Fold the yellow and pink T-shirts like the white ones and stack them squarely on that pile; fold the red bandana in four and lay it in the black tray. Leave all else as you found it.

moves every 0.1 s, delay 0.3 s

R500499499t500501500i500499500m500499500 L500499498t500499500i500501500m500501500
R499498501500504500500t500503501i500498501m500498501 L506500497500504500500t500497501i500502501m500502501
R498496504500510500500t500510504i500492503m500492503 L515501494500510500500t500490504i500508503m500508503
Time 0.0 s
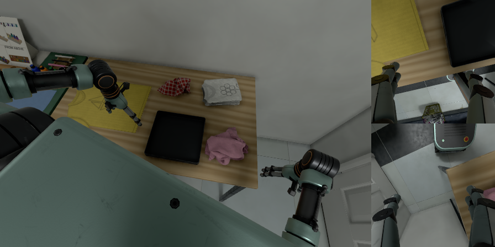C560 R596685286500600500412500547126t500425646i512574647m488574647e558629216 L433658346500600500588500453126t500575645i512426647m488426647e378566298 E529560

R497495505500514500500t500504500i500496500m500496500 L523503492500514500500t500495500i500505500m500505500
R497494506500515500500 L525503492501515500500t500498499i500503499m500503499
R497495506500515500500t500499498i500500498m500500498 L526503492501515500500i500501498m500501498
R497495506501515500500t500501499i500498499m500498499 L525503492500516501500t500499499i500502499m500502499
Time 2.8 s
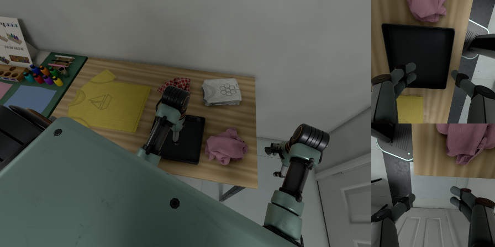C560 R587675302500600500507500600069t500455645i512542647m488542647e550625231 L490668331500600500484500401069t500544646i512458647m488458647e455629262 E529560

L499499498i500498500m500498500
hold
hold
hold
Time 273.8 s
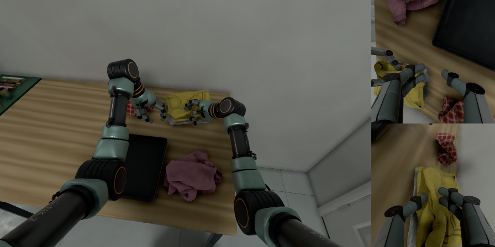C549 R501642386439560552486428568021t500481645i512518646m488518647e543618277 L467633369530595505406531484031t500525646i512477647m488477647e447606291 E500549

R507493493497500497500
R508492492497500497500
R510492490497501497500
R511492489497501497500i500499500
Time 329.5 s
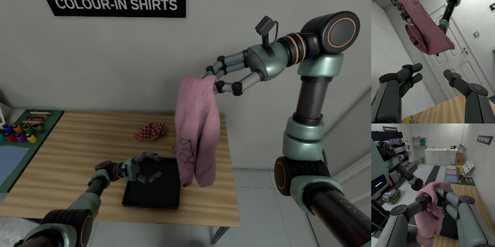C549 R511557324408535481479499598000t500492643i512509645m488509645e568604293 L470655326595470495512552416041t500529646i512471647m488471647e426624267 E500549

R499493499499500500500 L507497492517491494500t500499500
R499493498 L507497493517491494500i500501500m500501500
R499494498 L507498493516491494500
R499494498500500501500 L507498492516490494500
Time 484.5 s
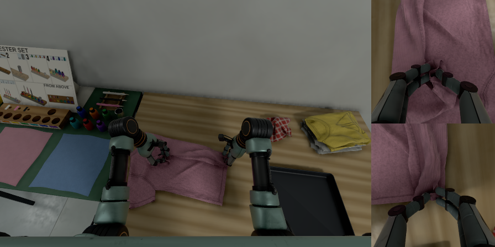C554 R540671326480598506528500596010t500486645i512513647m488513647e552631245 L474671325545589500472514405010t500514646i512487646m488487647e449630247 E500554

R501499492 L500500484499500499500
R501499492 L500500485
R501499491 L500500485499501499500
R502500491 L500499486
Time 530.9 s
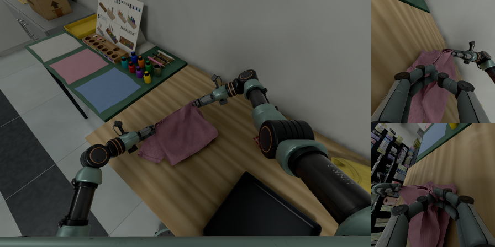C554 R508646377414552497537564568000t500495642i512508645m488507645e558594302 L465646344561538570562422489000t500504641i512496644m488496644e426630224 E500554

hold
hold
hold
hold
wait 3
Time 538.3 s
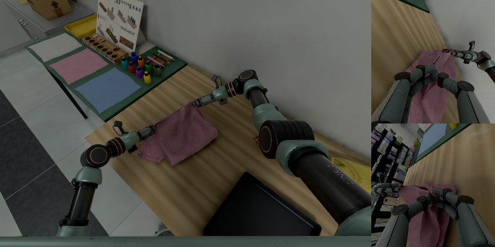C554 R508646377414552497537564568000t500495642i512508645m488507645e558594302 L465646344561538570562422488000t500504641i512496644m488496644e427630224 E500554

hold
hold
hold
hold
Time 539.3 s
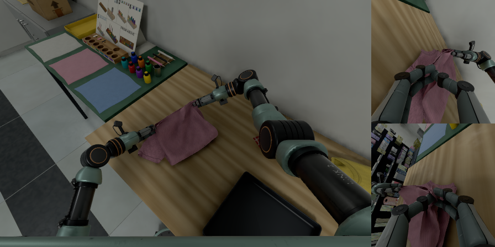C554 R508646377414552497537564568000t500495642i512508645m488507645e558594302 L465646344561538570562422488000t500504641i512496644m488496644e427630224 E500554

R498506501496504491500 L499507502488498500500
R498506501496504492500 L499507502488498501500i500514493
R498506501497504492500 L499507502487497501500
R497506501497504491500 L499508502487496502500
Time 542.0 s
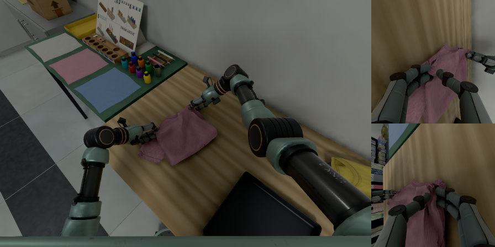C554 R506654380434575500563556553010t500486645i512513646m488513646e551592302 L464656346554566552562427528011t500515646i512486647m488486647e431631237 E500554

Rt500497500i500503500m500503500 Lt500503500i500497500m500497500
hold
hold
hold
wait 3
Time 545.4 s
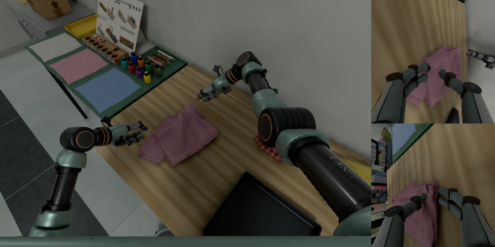C554 R515644385434575501564556553022t500480646i512519647m488519647e556587306 L454645340554566553562427528020t500519646i512482646m488482647e415628232 E500554

L498499499 B499529469
B499538459
R498498498 B500546451
B501554442
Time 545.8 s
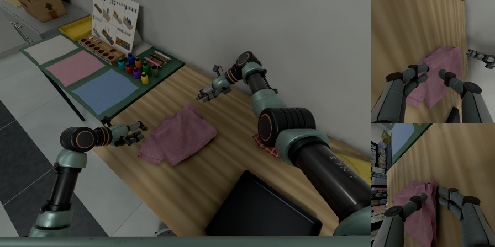C554 R515644385433575501564556553022t500480646i512519647m488519647e555587306 L454645340553566553562427528020t500519646i512482646m488482647e415628231 E500554

B501561435
B502565430
B502568426
B502572422
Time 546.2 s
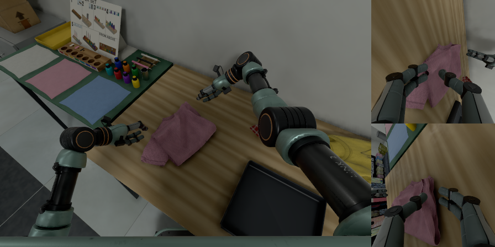C554 R515644386434575501564556553022t500480646i512519647m488519647e556586308 L454645340554566553562427528020t500519646i512482646m488482647e417628231 E500554

B502572422
B503570425
B502568426
B502566428
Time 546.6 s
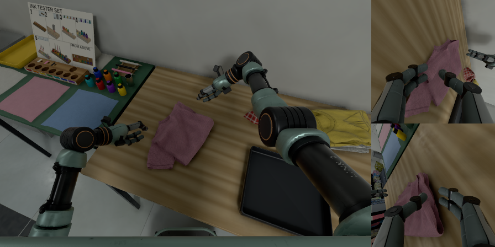C554 R516644386434575502564556553022t500480646i512519647m488519647e557586308 L454645340554566553562427528020t500519646i512482646m488482647e418628231 E500554

B501561434
B501554443
B500545451
B500538458
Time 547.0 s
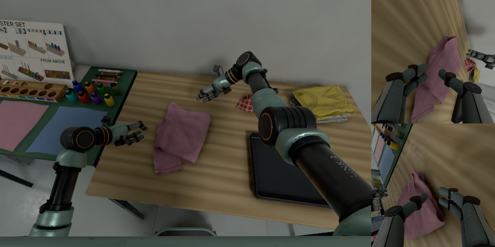C554 R516644386434575502564556553022t500480646i512519647m488519647e556586306 L454645340554566553562427528020t500519646i512482646m488482647e415628233 E500554

B500528469
B500519479
B500509491
hold
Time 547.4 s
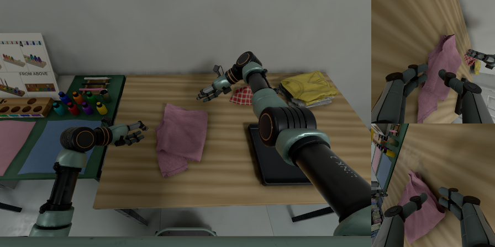C554 R516644386434575502564556553022t500480646i512519647m488519647e557586307 L455645340554566553562427528020t500519646i512482646m488482647e417628232 E500554

hold
hold
hold
hold
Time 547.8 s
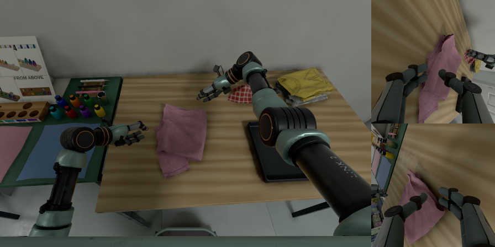C554 R516644385434575502564556553022t500480646i512519647m488519647e556586306 L455645340554566553562427528020t500519646i512482646m488482647e415628232 E500554

R501496496503497498500t500499500i500501500m500501500 L501496503502503504500t500501500i500499500m500499500
R503493494506495497500t500498500i500502500m500502500 L503492507504506508500t500502500i500498500m500498500
R505493493505493496500m500502500 L505490509505508510500
R504493493503492497500t500498500i500503500m500503500 L505490509505508510500t500503500i500497500m500497500
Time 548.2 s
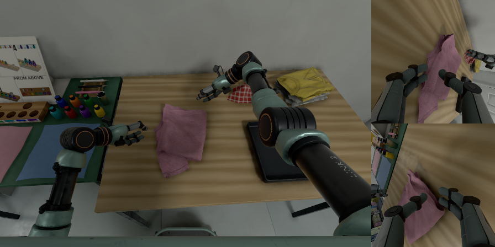C554 R516644385434575501564555554022t500480646i512519647m488519647e556586306 L454645340554566553563427528020t500519646i512482646m488482647e415628232 E500554

R503492495502492497500 L504491508504508510500t500502500i500498500m500498500
R503493494502492497500t500498500i500502500m500502500 L504492508504509510500t500502500i500498500m500498500
R503493494502493496500 L504492509504509510500
R502495494503494496500t500498500i500502500m500502500 L504492509503509509500t500502500i500498500m500498500
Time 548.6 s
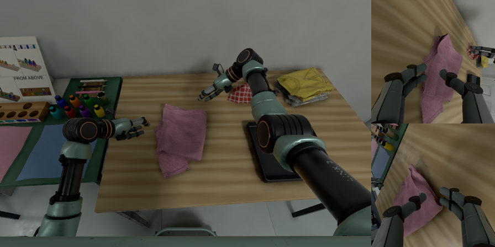C554 R517641383437578500560548563027t500478646i512521647m488521647e556591304 L456642344550570552575435515026t500522646i512479646m488479647e420629238 E500554

R502495494503494497500 L505493508503510509500
R502495494503493497500t500498500i500502500m500502500 L505493508503511509500t500502500i500497500m500497500
R501494494503493497500 L505494509503511509500t500502500i500498500
R501495494503494496500t500498500i500502500m500502500 L505494509503510509500t500502500i500498500m500498500
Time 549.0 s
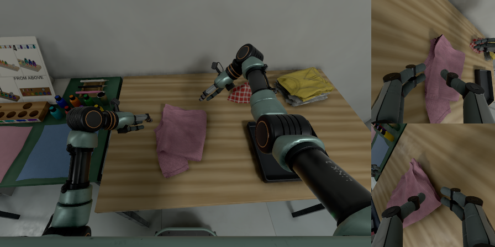C554 R518639382442581497556543571030t500476646i512523647m488523647e555591303 L457639348547574548584446502029t500524646i512477646m488477647e426629246 E500554

R501496495503494496500 L504495508503511509500
R501496495503494497500t500498500i500502500m500502500 L504495508502512508500t500502500i500498500m500498500
R501497495503494497500 L505496508502512508500
R501497495503494497500t500498500i500502500m500502500 L505496509502512508500t500502500i500498500m500498500
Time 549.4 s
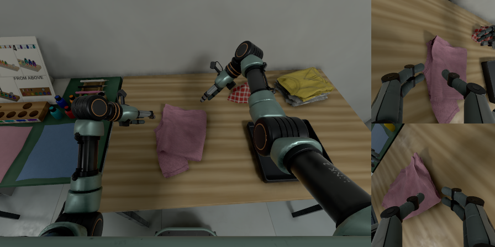C554 R519638380447584496551537578034t500474646i512525647m488525647e554592302 L459637351544578545589457486034t500526646i512475646m488475647e432628254 E500554

R501497495503494496500 L505497508502512508500
R500497495503495496500t500498500i500502500m500502500 L505497508502513507500t500502500i500498500m500498500
R499499495503495497500 L505499508502513507500
R499499495503495497500t500498500 L505499508502514507500t500502500i500498500m500498500
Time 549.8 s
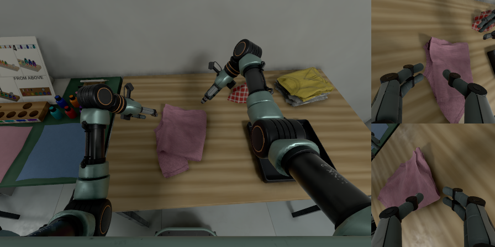C554 R519637378450587495547532583038t500472646i512527647m488527647e553593302 L461636355543581540590467471037t500528646i512473647m488473647e436626261 E500554

R500499495503495496500 L506499508502514507500
R500499496503495496500i500502500m500502500 L506499508502514507500t500502500i500498500m500498500
R499499496502495497500t500499500 L506499508502515507500
R499500495502495497500t500498500 L506499508501515507500i500498500
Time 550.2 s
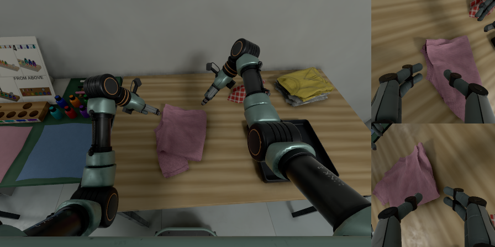C554 R519637377456589495541525588042t500470646i512529647m488529647e551595300 L463636359541585533584478451042t500530646i512471647m488471647e440623268 E500554

R499500495502495497500 L506500508501515506500t500501500i500499500
R498501496503495497500i500502500m500502500 L506500508501515506500t500502500i500498500m500498500
R498500496503495496500 L506500508502515506500i500499500
R498501496502495496500t500499500 L506500508502516506500i500498500
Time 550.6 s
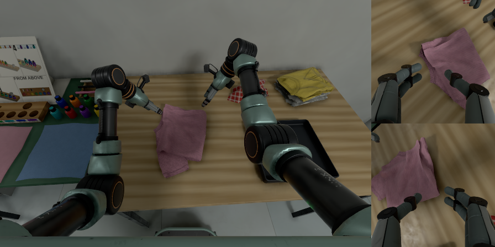C554 R519637375460592495536520591045t500468646i512530647m488530647e549596299 L466636362539589526573487433045t500532646i512469647m488470647e443619274 E500554

R498500496502496497500 L507501507501517506500i500499500
R497501495502496497500t500498500i500502500m500502500 L507502507501516506500t500501500i500498500m500498500
R497502495502496497500 L507502508501516505500i500499500
R497502496502496497500t500498500 L507502508501517505500t500502500i500498500
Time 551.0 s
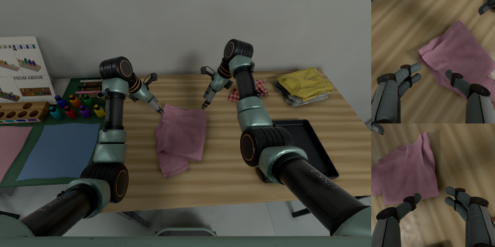C554 R518638374465594496530515594047t500467646i512532647m488532647e547597298 L468637366536591519557494418048t500533646i512468647m488468647e446615281 E500554

R497502496502496496500 L507502508501518505500i500499500
R497503496502496496500t500498500i500502500m500502500 L507503507501517505500t500502500i500498500m500498500
R497503496502496497500 L507503507501517505500i500499500
R496503497503497497500 L507504507500518505500i500499500
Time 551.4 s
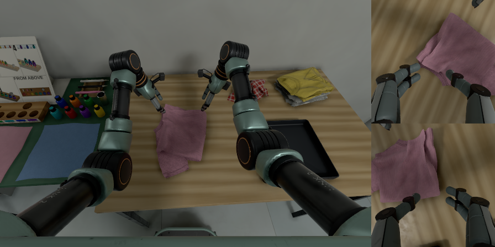C554 R518639373469595497526511596050t500466646i512533647m488533647e544599297 L471638369533594512538498408050t500534646i512467647m488467647e449609287 E500554

R495504497502497497500 L508504508500518505500t500501500i500499500
R496504496502497497500t500499500i500501500m500501500 L508504508501518504500t500501500i500498500m500499500
R497504497502497497500 L508505507501518504500
R496504496502497497500 L507505506500517504500t500501500i500499500
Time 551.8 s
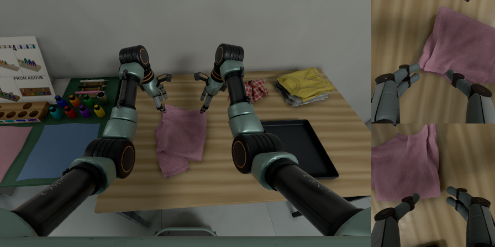C554 R516641372474597499520506598053t500464646i512535647m488535647e541600295 L474641373528596503510500400053t500536646i512466647m488465647e451603292 E500554

R497503497 L505503504500511503500
hold
R500499499
R500498499
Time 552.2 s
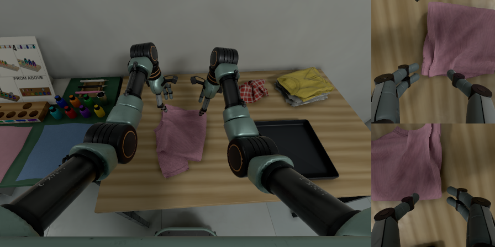C554 R514643371478598500516504599055t500464646i512535647m488535647e538601293 L477643376523597497485500401055t500536646i512464646m488465647e453594298 E500554

hold
hold
L500499498
R500499500
hold
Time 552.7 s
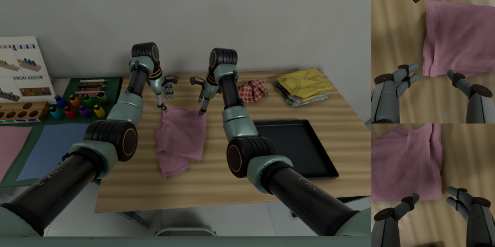C554 R514643371478598500516503599055t500464646i512535647m488535647e538601293 L477643376522598497484500401055t500537646i512464646m488465647e453593299 E500554

L500498498
hold
hold
R501506498 L500505499
R501512499 L500511499
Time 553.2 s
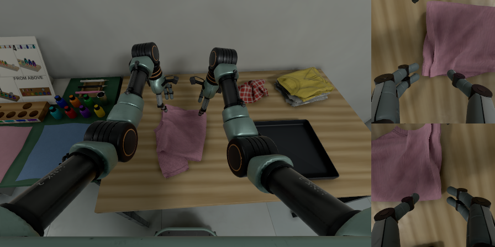C554 R514643371478598500516503599055t500464646i512535647m488535647e538601293 L477643376522598497484500401055t500537646i512464646m488465647e454593299 E500554

R500514499 L500514499
R500513500 L500514499
R500514499 L500514499
R500514499 L500514499
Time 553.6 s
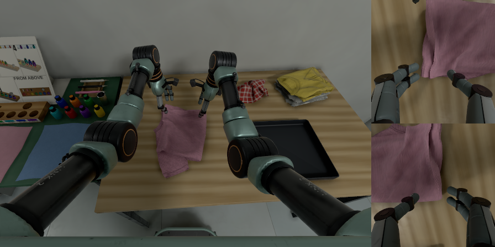C554 R514647371478598500516504599055t500464646i512535647m488535647e538601293 L477646376522598497484500401055t500537646i512464646m488465647e453593299 E500554

R500513499 L500514499
R500513499 L500514498
R500514499 L500514498
R500513499 L500512499
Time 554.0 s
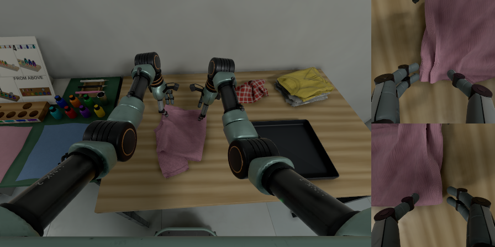C554 R514653372478598500516504599055t500464646i512535647m488535647e539602293 L477653377522598497484500401055t500537646i512464646m488465647e453593299 E500554

R501508499 L500507499
hold
Rt500499500 L500499498
R500500498
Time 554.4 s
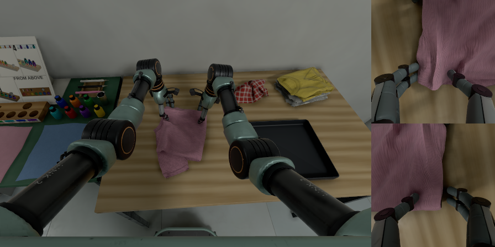C554 R514658372478598500516504599055t500464646i512535647m488535647e540602293 L477658377522598497484500401055t500537646i512464646m488465647e453592300 E500554

hold
Rt500501500i500499500m500499500 Lt500499500m500501500
Rt500504499i500496499m500496499 Lt500495499i500504500m500504499
R500500498t500501500i500499500m500499500 L500499498t500490498i500507499m500508498
Rt500501500 Lt500488498i500510499m500510499
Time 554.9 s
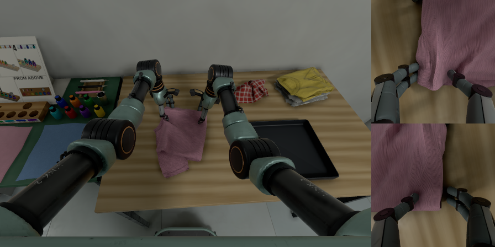C554 R514659372478598500517504599055t500463645i512535647m488535647e540602293 L477659377522598497484500401055t500537646i512464646m488465647e453592300 E500554

Ri500501500m500501500 Lt500492499i500507499m500507499
Rt500503501i500498500m500498500
Rt500504500i500496499m500496499 Lt500501500i500500501m500500501
Rt500502500i500498500m500498500 L500498497t500505501i500497501m500496501
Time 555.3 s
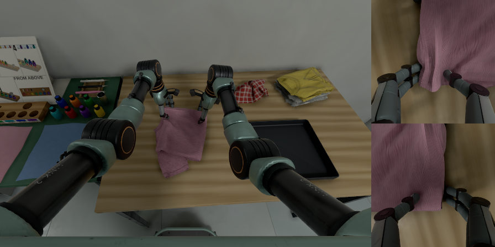C554 R514659372478598500517504599052t500465645i512534647m488534647e540603293 L477659377522598497484500401038t500527644i512472646m488473646e453592300 E500554

R500500498t500506499i500496499m500495499 Lt500507502i500495501m500494501
Rt500501500i500501500m500501500 L500499498
Ri500501500m500501500
hold
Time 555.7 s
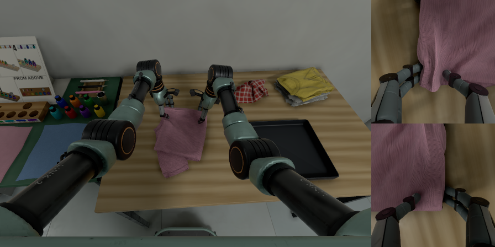C554 R514659372478598500516504599048t500467645i512531646m488531646e540602293 L477659377522598497484500401037t500527644i512472646m488473646e453592300 E500554

Rt500499500 Lt500501500
Rt500502500i500499500m500499500 Lt500497499i500502500m500502500
Rt500507498i500495499m500495499 Lt500493498i500505499m500504499
Rt500503500i500498500m500498500 L500499497t500490498i500507499m500507499
Rt500509498i500493499m500493499 Lt500491498i500507499m500507499
Rt500501500i500499500m500499500 Lt500490498i500508499m500508499
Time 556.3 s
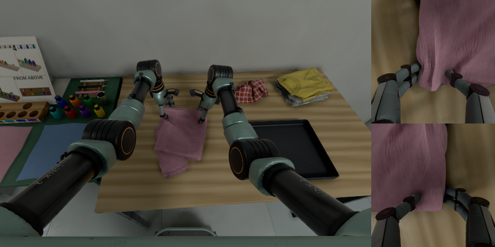C554 R514659371478598500516504599047t500467645i512531646m488531646e540603292 L477659377522598497484500401045t500532646i512469647m488469646e453592300 E500554

R500499498t500509498i500493499m500493499 Lt500494499
Rt500514497i500489498m500489498 Lt500498501i500503500m500503500
Rt500511497i500491498m500491498
Rt500505500i500495500m500495500 Lt500501501m500500501
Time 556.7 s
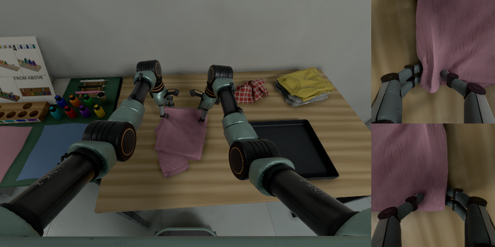C554 R514659371478598500516504599036t500474644i512526646m488526646e540603292 L477659376522598497484500401027t500521643i512477646m488477645e453593299 E500554

Rt500500501i500500501m500500501 L499499498t500501501
Rt500496502i500503501m500503501 L499499497t500504501i500498501m500498501
R500499498t500492502i500506501m500506501 Lt500506501i500496501m500497501
Rt500491502i500507501m500507501 Lt500506501i500496501m500496501
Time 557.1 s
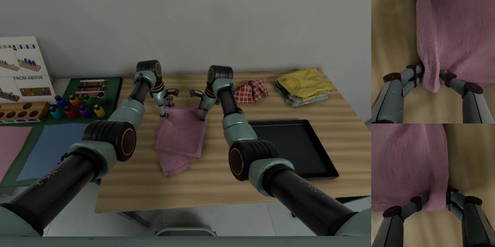C554 R514659371478598500516503599017t500483642i512518645m488518645e540603292 L477659376522598497484500401023t500519644i512479646m488479646e453593299 E500554

Rt500492502i500505501m500505501 Lt500505501m500497500
Rt500494502 Lt500504501
Rt500501500i500499500m500498500 Lt500498499i500502499m500503499
Rt500509498i500494499m500493499 Lt500493498i500505499m500506499
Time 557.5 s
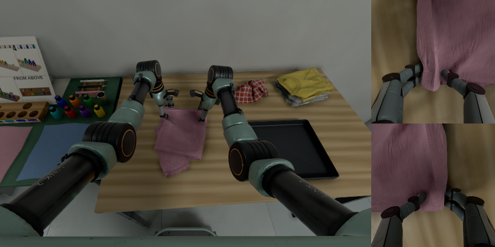C554 R514659371478598500516503599030t500477644i512524646m488523646e539603292 L477659376522598497484500401032t500525645i512476647m488476647e453594299 E500554

R499500498t500502500i500499500m500499500 Lt500488497i500508498m500509498
Rt500507498i500494499m500495499 Lt500488497i500509498m500509498
Rt500500501i500500501m500499500 L500499498t500487496i500511497m500511497
Rt500507498i500495499m500494499 L500499497t500492497i500507498m500507498
Rt500512496i500491497m500490497 Lt500497500i500503500m500503500
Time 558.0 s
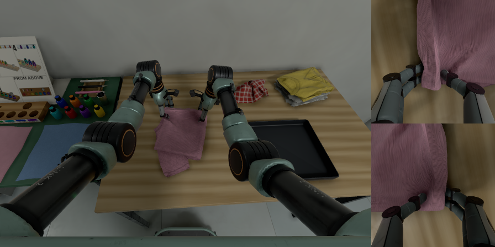C554 R514659371478598500516503599026t500479644i512522646m488521646e539603292 L477659376522598497484500401027t500522644i512478646m488479646e453594299 E500554

R500499498t500510497i500492498m500492498 Lt500501501i500500501m500501501
Rt500504500i500496500m500496500 Lt500502502i500499501m500499501
Rt500500501 Lt500502501
Rt500499502i500500501m500500501 Lt500503502i500498501m500498501
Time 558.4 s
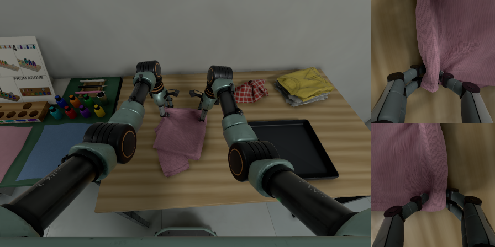C554 R514659371478598500516503599015t500485643i512517645m488516645e539603292 L477659376522598497484500401008t500512642i512486644m488487644e453594298 E500554

Rt500501500i500499500m500498500 Lt500504502i500498502m500497502
R500500498t500500501i500499500m500499500 L500499497t500504502
Rt500504499i500496499m500496499 Lt500499500i500501500m500501500
Rt500507497i500493498m500493498 L500499497t500490496i500508497m500508497
Lt500483493i500513495m500513495
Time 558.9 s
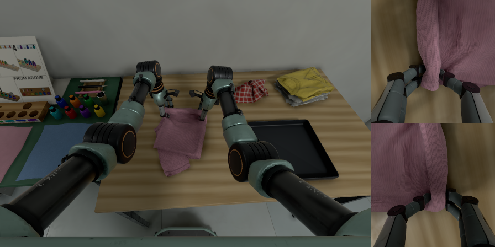C554 R514659371478598500516503599008t500488643i512514645m488513645e539604291 L477659376522598497484500401016t500516645i512483647m488484647e453594298 E500554

Rt500505499i500496499m500495499 Lt500487494i500510496
Rt500505499i500495499 Lt500488495i500510497m500510497
Rt500511495i500491496m500491496 Lt500485493i500512495m500512495
Rt500515493i500487495m500487495 Lt500482491i500515494m500515494
